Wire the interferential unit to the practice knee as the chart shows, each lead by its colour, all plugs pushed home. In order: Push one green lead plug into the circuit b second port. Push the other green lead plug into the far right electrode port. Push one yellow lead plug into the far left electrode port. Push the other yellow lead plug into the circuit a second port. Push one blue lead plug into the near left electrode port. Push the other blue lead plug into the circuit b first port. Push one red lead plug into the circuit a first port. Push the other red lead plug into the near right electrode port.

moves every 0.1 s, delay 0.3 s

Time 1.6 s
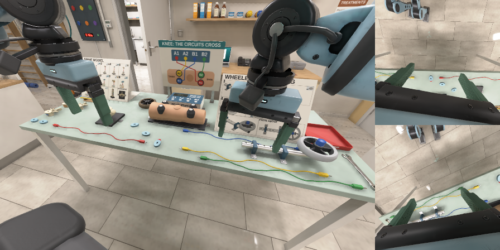C536 R533554304499600500410499543110e586509249 L439544316500600499410500544110e374501275 E526536

hold
R500497500 L500497500
R500491500e501503503 L500491500e501489497
R500483499e501501504 L500484499e501479495
R500477499e499494503 L500477499e501473494
R500473500e497489502 L500473500e502472494
R499475500501500500500e496487501 L500474500501500500500e502473494
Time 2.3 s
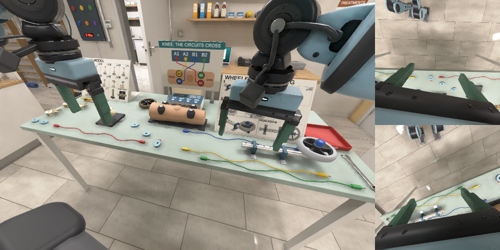C536 R533553305499600500410499543110e586512249 L439543317500600499410500544110e375501275 E526536

R500478500e497486500 L500478500e501476495
R500480500e497486500 L500480500e501478497
R500481500e496486500 L500481500e501478497
R499482500e496485500 L500482500e501478497
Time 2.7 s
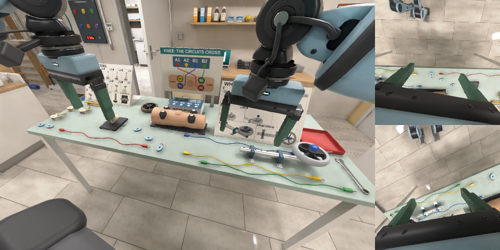C536 R534551307499600501410499543110e586517252 L440541319500600500410500544110e377498275 E526536

R500483500e497485499 L500483500e500478497
R501481500e496485499 L500481500e501477497
R501483500499500500500e496487500 L500483500e501477498
R500491500e497491500 L500490501499500500500e501479500
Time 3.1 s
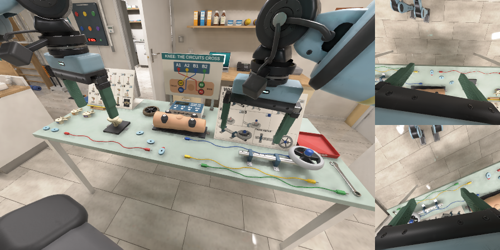C536 R535551309499600501410499543110e586519255 L441542321500600500410500544110e379497276 E526536

R500499501e500499500 L500498501
R500503501e500502501
L500501500
hold
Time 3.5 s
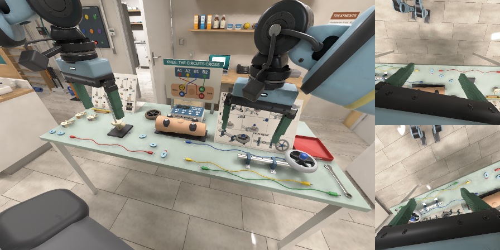C536 R537555312499600500410499543110e586523258 L443545325500600499410500544110e381497278 E526536

hold
hold
L500500501
R500499500 L498502503501501501500
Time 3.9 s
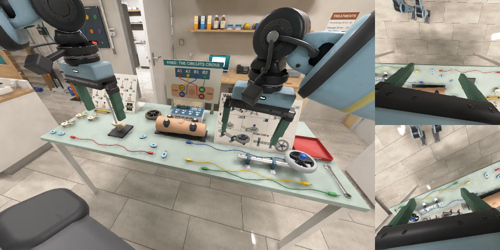C536 R537556313499600500410499543110e586524258 L443546325500600499410500544110e381496279 E526536

L496504506503502501500
L494507508504503501500e497502497
L492509511505504501500e496502496
L490510514507505502500e495502496
L488512516508507502500e494503495
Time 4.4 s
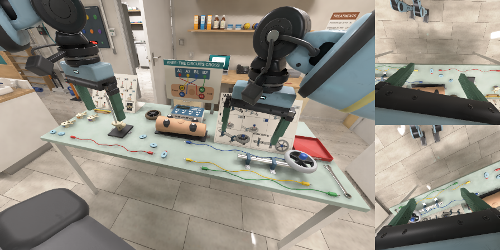C536 R537556313499600500410499543110e586524258 L442547326499600501411499545110e380497279 E526536

L487514517509508503500e493504495
L485515518510510504500e493506495
L484515520511512504500e492506494
L484517520511514505500e492506494
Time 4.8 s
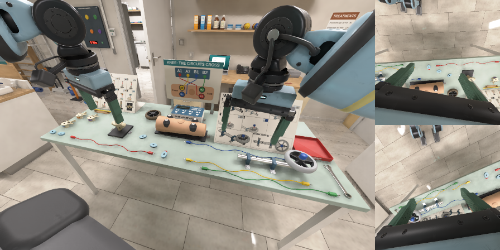C536 R537556313499600500410499543110e586524258 L438551332497599511415492551110e379498277 E526536

L484517520512515507500e492507494
L484519519512517508500e491508493
L486519518512520508500e490509493
L488519517512522509500e490510493
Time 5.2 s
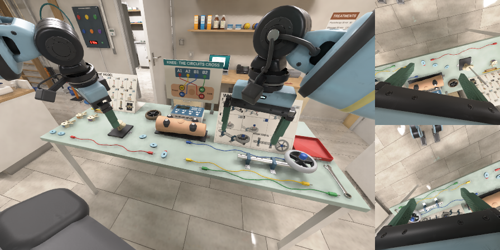C536 R537556313499600500410499543110e586524258 L431558340494596527426478563110e375500275 E526536

L491520515512524510500e490511493
L496520511512526511500e490512493
L501519508512529511500
L508518506513530510500
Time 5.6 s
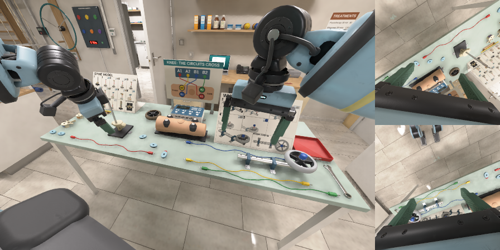C536 R537555313499600500410499543110e586524258 L424567348493589545451458576110e371504272 E526536

L520510509516530505500
L535493514519527495500
L546478515521526488500
L552470511522526486500
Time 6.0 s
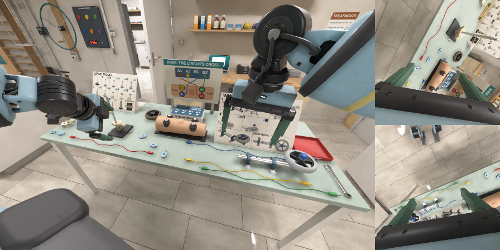C536 R537555312499600500410499543110e586524258 L425575352503579561493439579110e367509269 E526536

L552468502522527486500
L552468492521529487500
L550469483521530489500
L549470474521530490500
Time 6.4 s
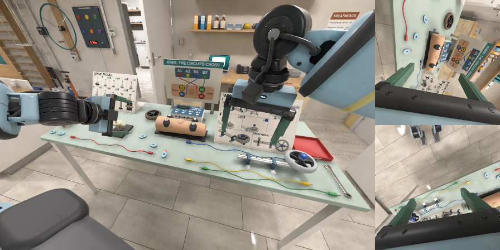C536 R537555312499600500410499543110e586524258 L443569357539555574512417555110e363519270 E526536

L545474466520530492500
L540478458520531493500
L535483453520532495500e502522511
L530489450519531496500
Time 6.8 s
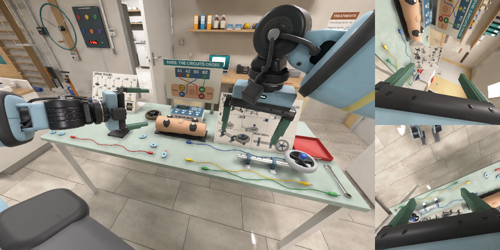C536 R537555312499600500410499543110e586524258 L465556351576524560514403520110e361530272 E526536

L524496448518531498500
L518501448517530500500
L513506448517529501500
L508511451516528502500
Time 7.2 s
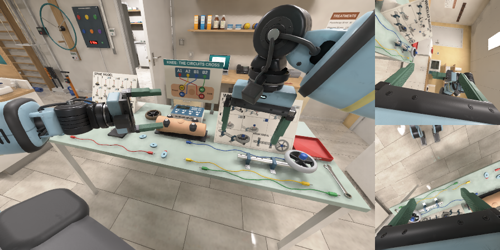C536 R537555312499600500410499543110e586524258 L481549331597504523508401486110e363539277 E526536

L503514455515527503500
L499517460514525504500e508509514
L495518465513523505500
L493518469513521505500
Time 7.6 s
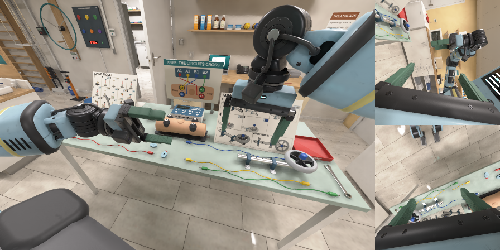C536 R537555312499600500410499543110e586524258 L487551309598505480497408460110e365545283 E526536

L492520474512520506500
L491518480511518506500
L490517484509515505500e507502509
L490516487508513505500e506499508
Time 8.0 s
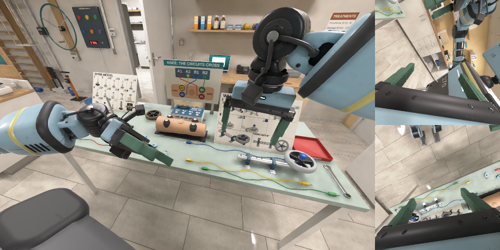C536 R537556313499600500410499543110e586524258 L486559293585518450486417445110e369549288 E526536

L491514490508511505500
L493512493506509504500
L494509495504507503500
L495507496503506503500
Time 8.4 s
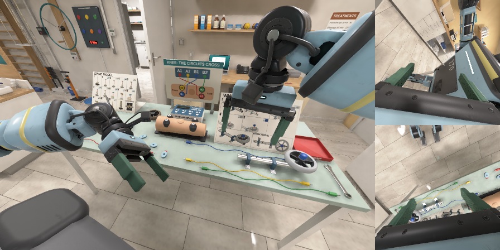C536 R537555312499600500410499543110e586524258 L482566285569532436478424438110e372550292 E526536

L497504498503504502500
L499501499
hold
hold
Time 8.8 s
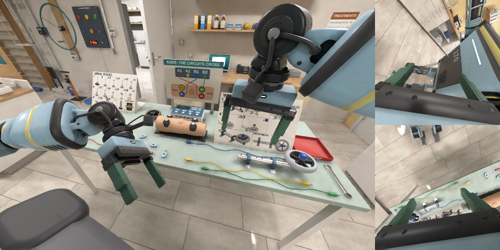C536 R537555312499600500410499543110e586523257 L479570283560540431474428436110e374551294 E526536

hold
B503501500
B509505501
B518510501
B528515502
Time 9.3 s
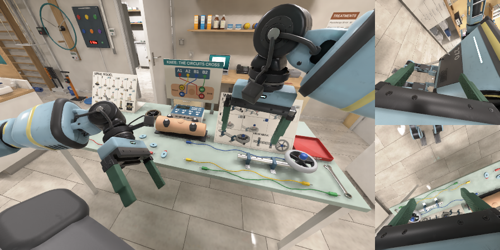C536 R537555312499600500410499543110e586523258 L478570282559542431474429435110e374551294 E526536

B537520503
B544524503
B550527503
B554529504
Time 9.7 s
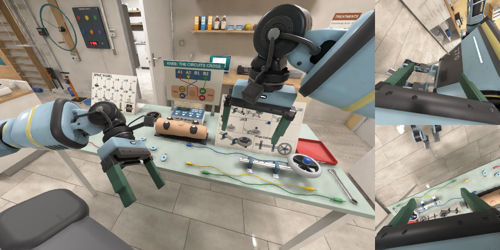C536 R537555312499600500410499543110e586524258 L478570282559542431474429435110e374551295 E526536

L500501501 B558531505
B560532504
B560532504
B558531504
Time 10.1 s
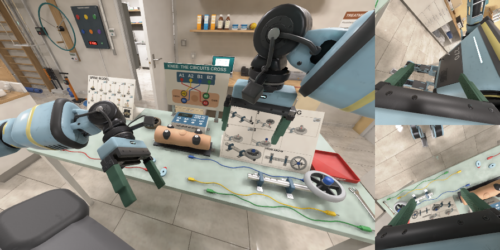C536 R537555312499600500410499543110e586523258 L478570282559542431474429435110e374551294 E526536

B555530504
B551527504
B546524504
B539521503
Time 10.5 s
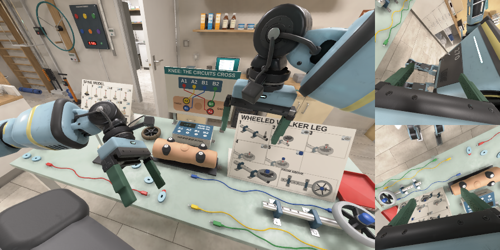C536 R537555312499600500410499543110e586523257 L478570282559542431474428435110e374551294 E526536

B530517502
B522512501
B512506501
hold
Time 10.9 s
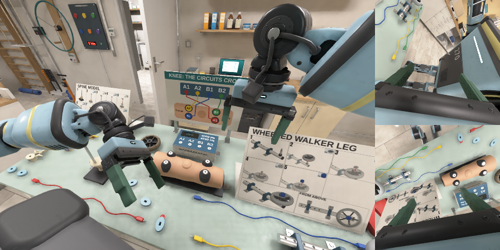C537 R537555312499600500410500543110e586523259 L478570282559542430474428435110e374551296 E526536

hold
hold
hold
hold
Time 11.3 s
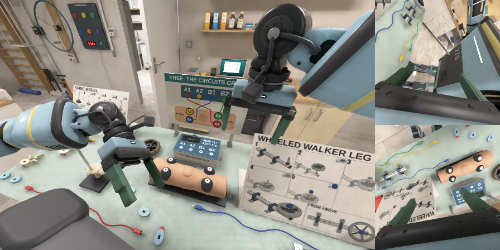C537 R537555312499600500410500543110e586523257 L478570282559542430474428435110e374551294 E526536

hold
hold
E499500
E486506
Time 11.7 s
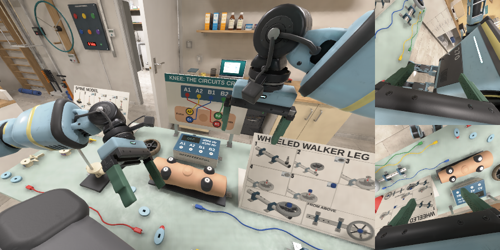C536 R537555312499600500410499543110e586523257 L478570282559542431474428435110e374551294 E526536

E458519
E426533
E403543
E400545
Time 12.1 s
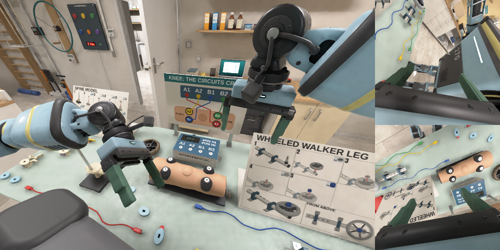C537 R536555313499600500409499542110e586523259 L478570282559542431475429435110e373551293 E525536

E418537
hold
hold
hold
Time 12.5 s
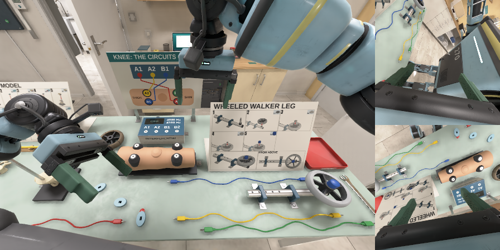C546 R503551322499600500400499508110e568519289 L459566273579542456499429430110e357547247 E505545

hold
hold
hold
hold
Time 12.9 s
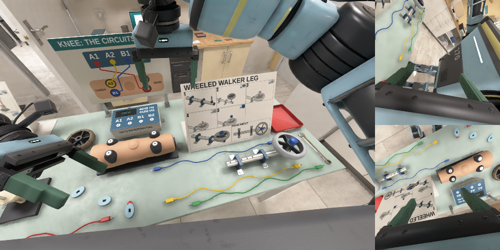C550 R487549323499600500400499491110e557517301 L451564267586542470511429431110e355545224 E495550

R512505499502502500496e516494499 L504501500501501503497
R525510498503503499490e532487497 L509502501502502507492
R540515498504505499500e545484494 L515503502502503511500
R548519497505507498494e552493493 L518504502503504513495
R552521496506507498500e552503493 L519505502504505515500
R552521496506507498494e551508491 L519505502504505515495
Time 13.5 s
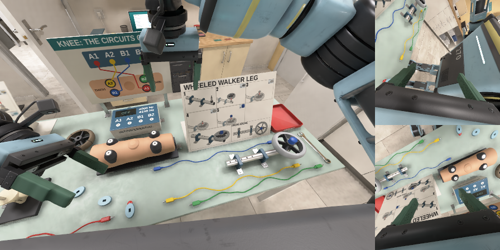C550 R492551322500600502400500493100e563515300 L453565267583546469513430430102e356545227 E495550

R552522496506507498500e549510488 L518507502503504514500
R552521496506507498494 L518507502504504514494
R551521496506507498500 L518509502504505514500
R551520496506507498494 L518510502504505515494
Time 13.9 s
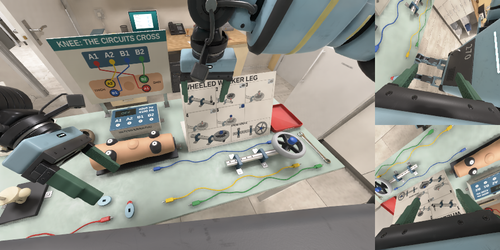C550 R513560321503599511400503504088e585515297 L461567268569564467522437425092e361546243 E495550

R551521496505507498500 L518513502503504515500
R552522496506507498494 L518514502504504514494
R552523496506507498500e540513470 L518516502504505514500
R551522495506507498495 L518517502503505514493
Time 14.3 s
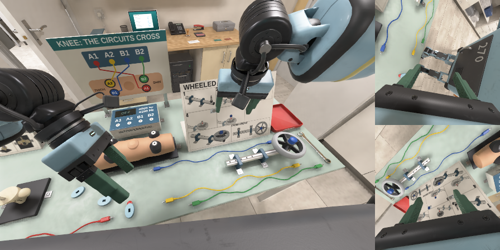C550 R535569319508598520401505515076e606520289 L469570269552579466529447420080e371544260 E495550

R551522495506507497500 L518518503503504514500
R551523495506507497495 L519520502504504514493
R551524496506507498500 L519521502504505515500
R550524495506507498495 L518522502504505515493
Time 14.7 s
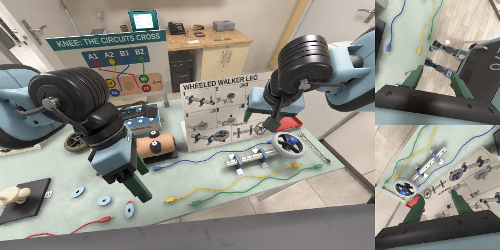C550 R557579317512595527403505525065e623526276 L477577270531589467533457416067e385541274 E495550

R550524495507507498500 L518525502504504514500
R550524494507507498495 L519526502504504514492
R550525494507507498500 L519527502503505514500e549499514
R550525494506508498495 L519527502503505514493
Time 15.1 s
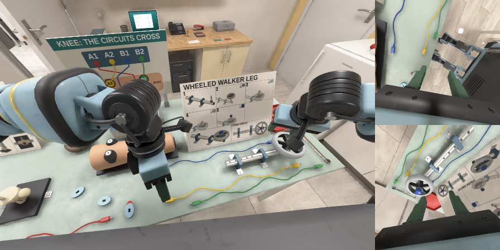C550 R580589315519592534407506536055e636534259 L485586271508595470535470411053e404539286 E495550

R550524495506508498500 L519527502504504514500
R550525494507507498496 L519528502504505514492
R550525494507507497500 L520528502504505514500
R549525494506507498495 L520528502504504514494
